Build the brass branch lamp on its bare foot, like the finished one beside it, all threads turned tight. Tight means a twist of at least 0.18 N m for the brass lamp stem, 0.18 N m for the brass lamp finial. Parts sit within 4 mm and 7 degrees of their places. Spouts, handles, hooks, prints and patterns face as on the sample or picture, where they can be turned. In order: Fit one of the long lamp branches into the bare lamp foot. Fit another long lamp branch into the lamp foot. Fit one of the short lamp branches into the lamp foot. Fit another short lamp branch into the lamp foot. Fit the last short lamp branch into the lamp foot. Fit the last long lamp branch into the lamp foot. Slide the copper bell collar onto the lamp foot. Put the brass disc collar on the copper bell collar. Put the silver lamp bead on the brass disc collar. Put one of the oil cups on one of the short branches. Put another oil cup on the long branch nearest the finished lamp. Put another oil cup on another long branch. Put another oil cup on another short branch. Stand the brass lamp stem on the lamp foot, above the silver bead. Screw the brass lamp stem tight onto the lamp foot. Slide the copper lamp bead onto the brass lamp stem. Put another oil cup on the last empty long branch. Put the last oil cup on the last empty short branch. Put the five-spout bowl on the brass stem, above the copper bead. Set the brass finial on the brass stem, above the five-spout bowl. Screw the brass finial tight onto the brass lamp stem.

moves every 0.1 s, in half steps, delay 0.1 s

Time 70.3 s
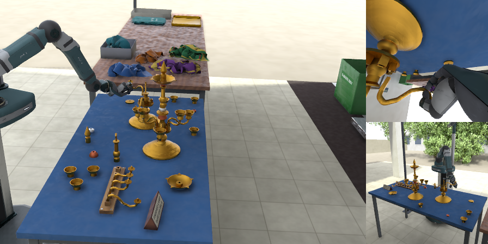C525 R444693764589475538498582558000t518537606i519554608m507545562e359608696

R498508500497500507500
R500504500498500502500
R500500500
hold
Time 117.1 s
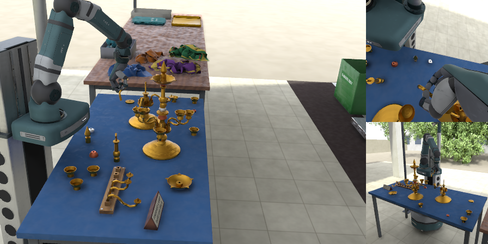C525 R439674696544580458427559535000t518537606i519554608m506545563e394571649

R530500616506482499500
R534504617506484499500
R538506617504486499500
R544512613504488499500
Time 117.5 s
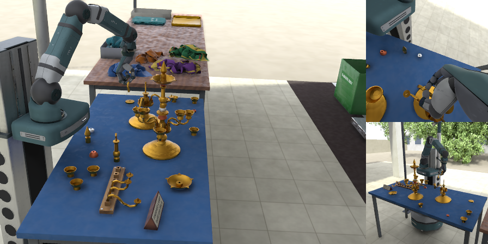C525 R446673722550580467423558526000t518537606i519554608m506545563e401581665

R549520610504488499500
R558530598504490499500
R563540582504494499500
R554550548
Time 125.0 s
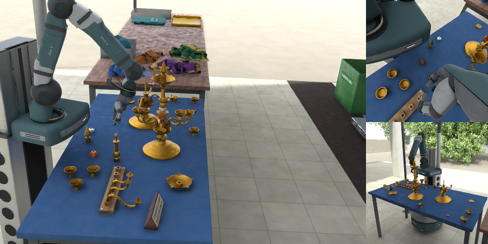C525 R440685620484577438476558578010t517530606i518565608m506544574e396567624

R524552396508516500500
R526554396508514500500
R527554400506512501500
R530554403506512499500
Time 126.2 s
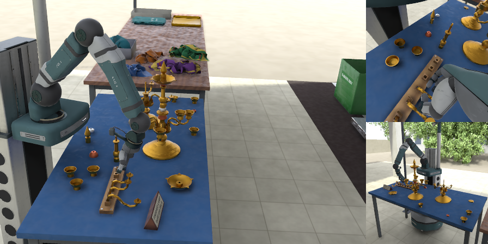C525 R449713576471582451492549587010t517530606i518565608m506544574e424584598

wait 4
R502500500
hold
hold
hold
R498510498
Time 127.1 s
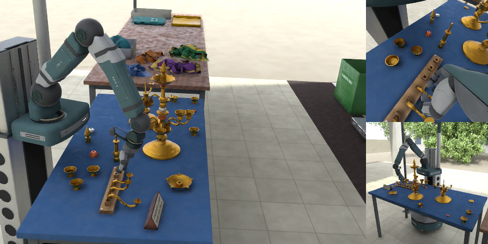C525 R449713576471582451492549587010t517530606i518565608m506544574e424584598

R498520500
R498528500
R498532500
R500528498
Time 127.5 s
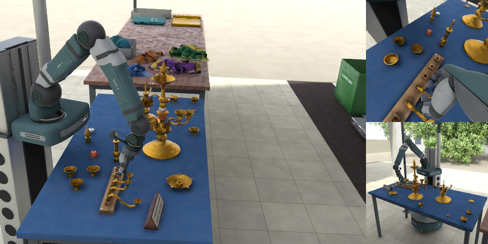C525 R449717576471582451492549587010t517530606i518565608m506544574e426587597

R499522496
R499516496
R500512498
R500508500
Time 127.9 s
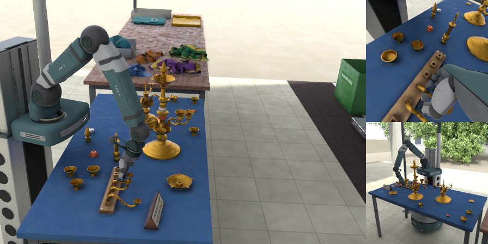C525 R449722576471582451492549587010t517530606i518565608m506544574e429590595

hold
hold
Rt500505500i500495500
hold
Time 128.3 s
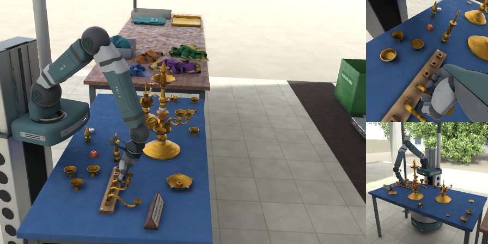C525 R449723576471582451492549587010t517530606i518565608m506544574e430591595

Ri500495500
Ri501495500
Rt501497500i501495500
Ri501495500
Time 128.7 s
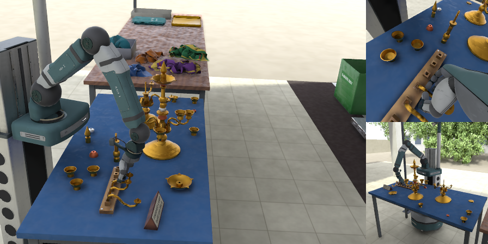C525 R449723576472582451492549587002t517534607i518559608m506544574e430590595

Ri500495500
Rt500498500i501495500
Rt500505499i501497498m500500499
Rt501511496i502493495m500500497
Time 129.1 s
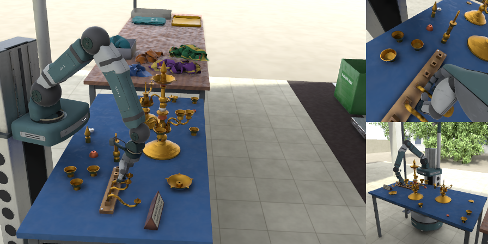C525 R449723576471582451492549587003t518531606i519553609m506544574e430590595

Rt501516492i502489491
Rt501515492i502488491m500500497
Ri502486490m500500497
R500494498t502514493m500500497
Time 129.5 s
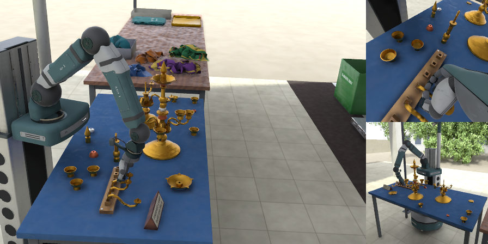C525 R449723576471582451492549587000t518536605i519553608m506544571e430590595

R500490498i503485490m500500497
R500486500m500500497
R500482500
R500474500m500500497
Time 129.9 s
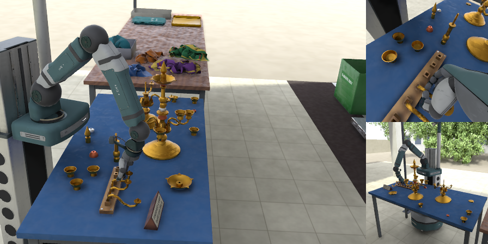C525 R449721576472582451492549587000t518536606i519553608m507544567e429589596

R500466500
R500466500
R500474500m500501498
R500486500
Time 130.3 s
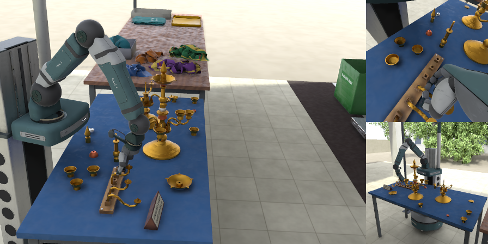C525 R449714576472582451492549587000t518536606i519553608m507544564e425585597

hold
hold
hold
R499496506498506500500
R499490515494512501500
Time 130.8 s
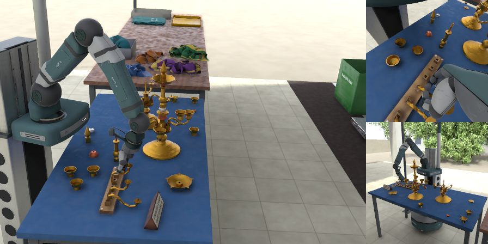C525 R449713576471582451492549587000t518536606i519553608m507545563e424584598

R498482527490522500500
R494474538488532501500
R493466551484542502500
R491460563480552502500
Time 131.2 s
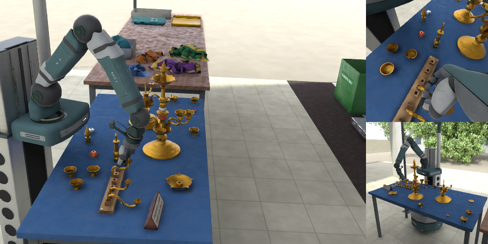C525 R448710582463579451506555583000t518536606i519553608m507545563e421581602

R489456572478560503500
R488452574478566501500
R489454572479566498500
R489456572479564498500
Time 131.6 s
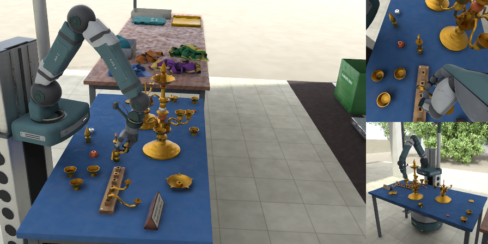C525 R445700598442571460538568563000t518536606i519553608m507545563e414575612

R489458572481564498500
R489460572483564496500
R489462572485562495500
R490462574485560495500
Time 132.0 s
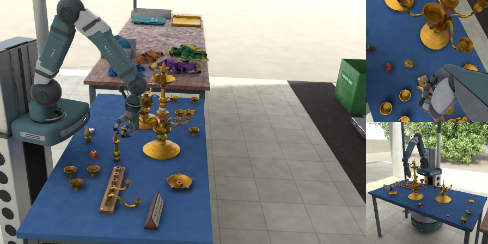C525 R443690616429568481562573527000t518536606i519553608m507545563e403569619

R492464574487560495500
R492468575487560495500
R493470579489558494500
R494470583490558492500
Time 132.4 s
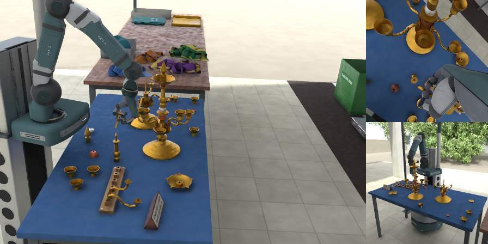C525 R440683635429570506569571489000t518536606i519553608m507545563e392566623

R495472587490558492500
R496474593492558492500
R498476601492558492500
R499478609494558491500t501513493i503485488
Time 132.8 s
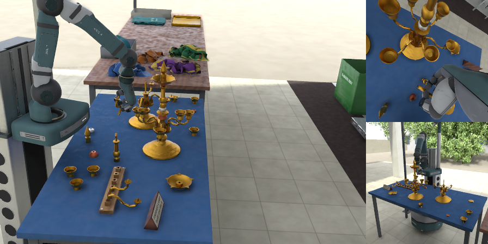C525 R439677656441575529561565455000t518536606i519553608m507545563e385565625

R502484610496556491500
R505488614496550493500
R509492615499546494500
R511498616501542494500
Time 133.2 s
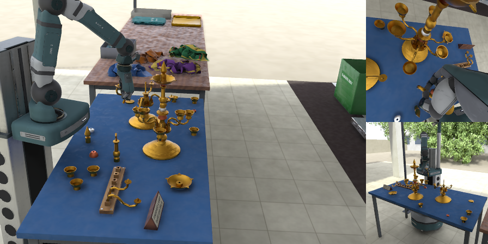C525 R440673682462580546541560431000t518536606i519553608m507545563e386566630

R514502618501536494500
R516508617501530496500
R520514617501526496500
R525520615502522498500
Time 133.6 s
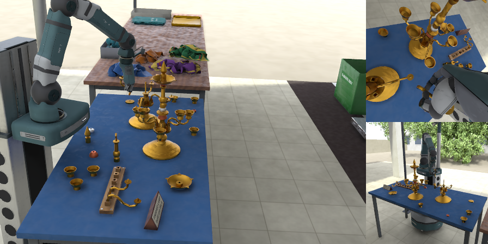C525 R443674708479581554522558422000t518536606i519553608m507545563e394570644

R530528610502516498500
R532538599502510498500
R526548572502506498500
R519552541
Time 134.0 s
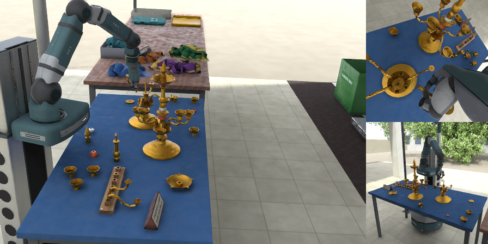C525 R449680732487582556513558419000t518536606i519553608m507545563e402580661

R512542518
R505528505
R502514500
R500504498
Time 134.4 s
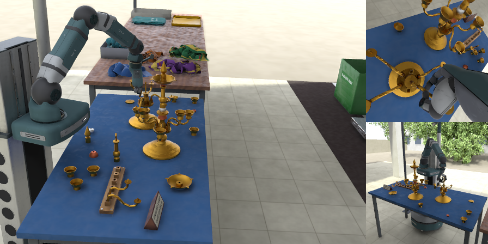C525 R452689738488581557512558419000t518536606i519553608m507545563e406586668

hold
hold
R500506498500498500500
R502512498
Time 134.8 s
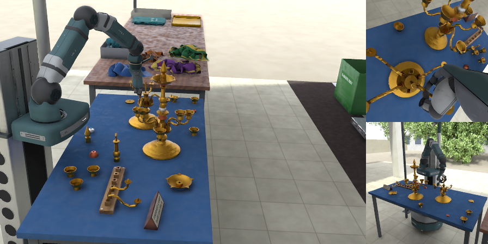C525 R451690738488581557513558420000t518536606i519553608m507545563e407586668

R502512498500498500500
R500510498
R500508498
R500506500
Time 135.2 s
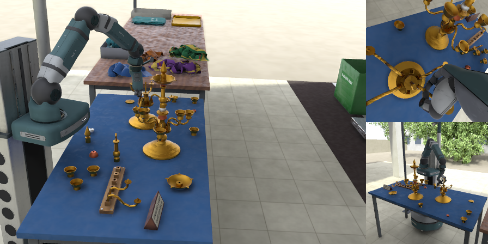C525 R452692738488581557513558420000t518536606i519553608m507545563e407587668

R500504500
hold
hold
hold
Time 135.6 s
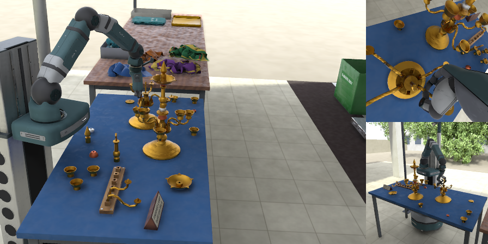C525 R452693738488581557513558420000t518536606i519553608m507545563e407587669

hold
hold
R498500500
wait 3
R496502501
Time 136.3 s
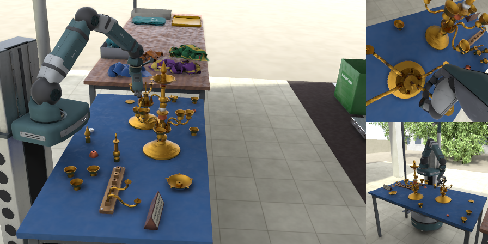C525 R451693738488581557513558420000t518536606i519553608m507545563e407587669

R494504501
R490506500
R490508500
R490508500
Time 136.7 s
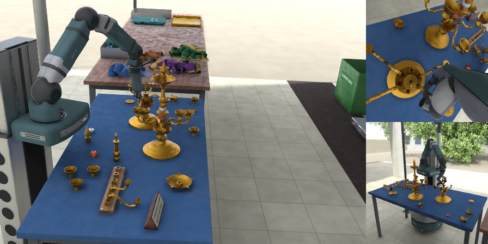C525 R450694738488581557513558420000t517536606i519553608m507545563e407587669

R492510500
R494510499
R496512501
R498512500
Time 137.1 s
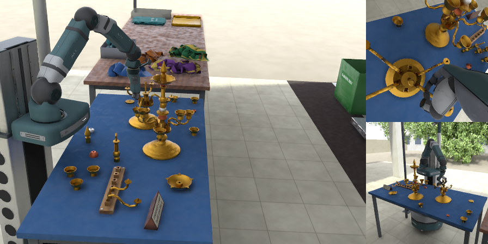C525 R449696738488581557513558420000t516536605i519553608m507545563e406587669

R500510500t504512495
hold
hold
hold
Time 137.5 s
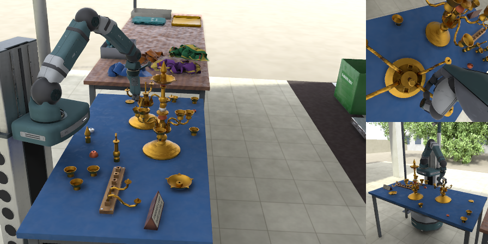C525 R449698738488581557513558420000t516536605i519553608m507545563e407588670

Rt502506497i501492494
Rt499500500i500499500
Rt500498500i500502500
Rt500495502i500504500
Rt501494499i499511499m500499503
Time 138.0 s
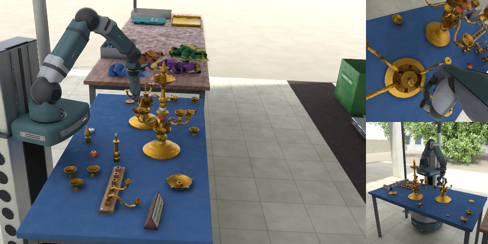C525 R448698738488581557513558420000t515534606i519555609m507545563e407588670

Rt502492500i499511499m500500506
Rt502498500i499507499m500500506
Rt501501501i499501500m500500506
Ri500499500m500499505
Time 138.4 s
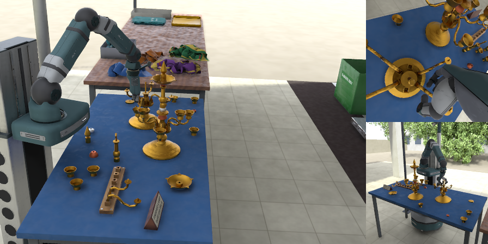C525 R448698738488581557513558420012t517528606i518565608m507544569e407588670

Rt500502500m500499504
Rm500500503
hold
hold
R500490500
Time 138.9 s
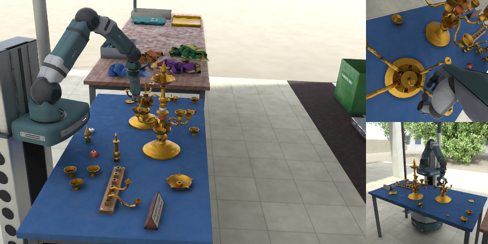C525 R448698738488581557513558420008t517531606i518564608m507544574e407588670

R500478498
R500464498
R497454495
R488446472500498500500
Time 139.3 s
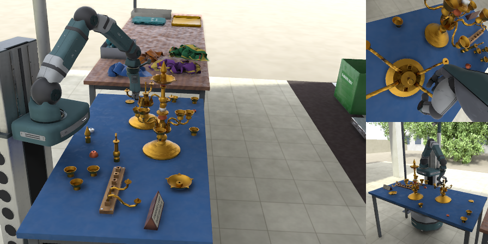C525 R448694738488581557513558420008t517531606i518564608m507544574e406586669

R478446439500496500500t500499500
R474456410498492502500
R474470391498486502500
R478484382498482502500
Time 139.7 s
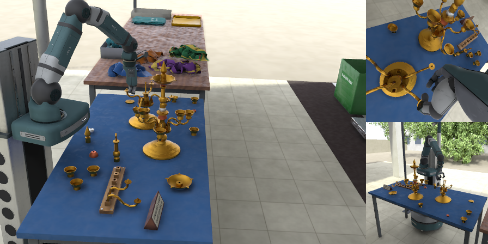C525 R444683726486581557516558420009t517530606i518564608m507544574e400577657

R481492379499478504500
R485498378497472505500
R487504378497468507500
R491508377499464506500
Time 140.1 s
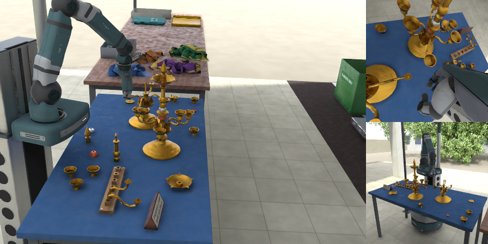C525 R440680699475581553528558424009t517530606i518564608m507544574e392569640

R496510378500460508500
R498514382502456510500
R499518384502452510500
R501520385505448511500
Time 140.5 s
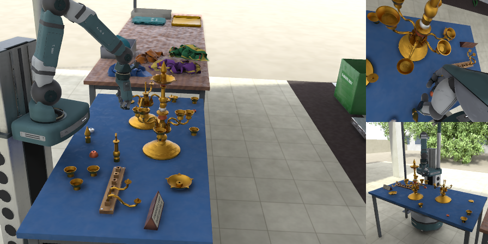C525 R438683668454578541548561437009t517530606i518564608m507544574e387566628

R504520389506444511500
R506522396510442510500
R505522403510444510500
R506522408512444510500
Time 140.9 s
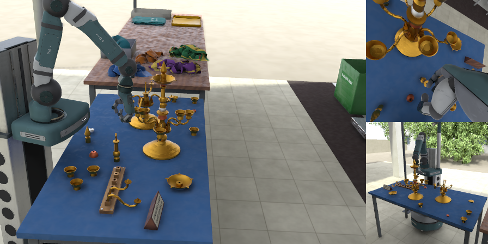C525 R438686645436573525562568461009t517530606i518564608m507544574e391566625

R509522412514442509500
R510524416516442507500
R510524418518442506500
R511524420518440506500
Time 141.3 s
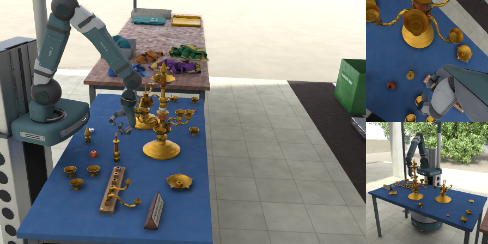C525 R439691624425567503567575497009t517530606i518564608m507544574e400568621

R513522421519440504500
R513522421521440503500
R513524419523438501500
R512526417525436501500
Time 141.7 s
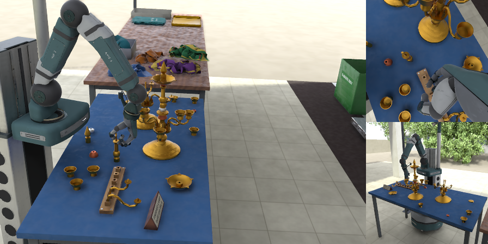C525 R441696604427565479556574537009t517530606i518564608m507544574e410573613

R513524419527434500500
R514524417528434498500
R514524417528434496500
R516524423527438494500
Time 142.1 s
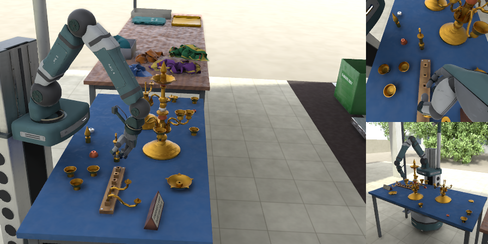C525 R444701583442572461529563572009t517530606i518564608m507544574e418579603

R514524433525444494500
R512530450520456496500
R509534467513470495500
R505532487505484497500
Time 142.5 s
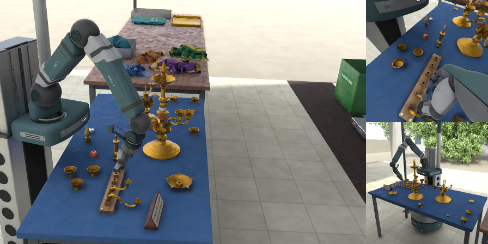C525 R447708567463582456497546589009t517530606i518564608m507544574e422585593

R504526499
R503514503500500500500
R500504502
hold
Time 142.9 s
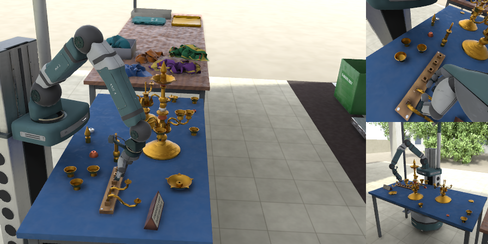C525 R449713565467584456492544590009t517530606i518564608m507544574e425589590

hold
R500508500
R500518500
R500528498
